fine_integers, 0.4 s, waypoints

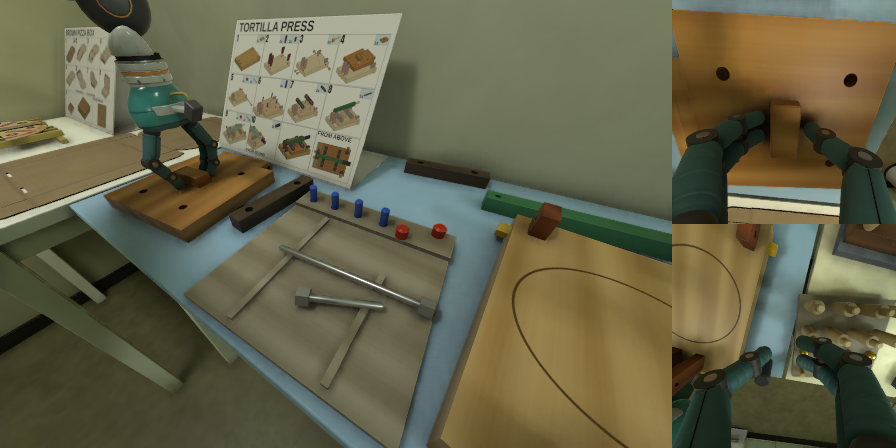R 368 -300 160, 4 0 -100, 27 -96 1, 26, tips 0 -22 145, 12 21 147, -12 21 146. L 353 489 44, 0 -1 -100, -99 -12 0, 43, tips 0 31 146, 12 -29 146, -12 -29 147. Base. Head 33 40. Camera 179 47 245, 64 42 -64, 55 -83 0
36777,-29951,16012,31073,4339,680,2620,0,-2227,14533,1152,2099,14660,-1151,2106,14614,35343,48935,4362,23437,-20868,75,4306,0,3080,14581,1152,-2923,14650,-1151,-2947,14666,0,0,0,5833,6974

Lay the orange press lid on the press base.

36760,-29952,16067,31072,4336,692,2643,0,-2212,14523,1151,2048,14616,-1151,2141,14624,35375,48958,4444,23446,-20872,89,2620,0,2059,14581,1152,-2104,14648,-1152,-2120,14663,2,2,0,5825,6974
